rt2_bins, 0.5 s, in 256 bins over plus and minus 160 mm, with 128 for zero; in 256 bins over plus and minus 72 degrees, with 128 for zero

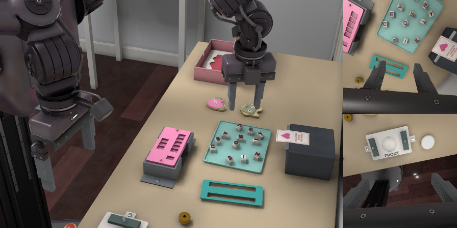R 363 -255 251, 0 0 -100, 0 -100 0, 110. L 559 143 194, 0 0 -100, 85 52 0, 49. Base. Camera 796 -746 795, -35 74 -57, 90 43 0

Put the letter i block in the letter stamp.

0 128 128 128 128 128 128 0 132 142 83 128 127 32 195 128 128 128
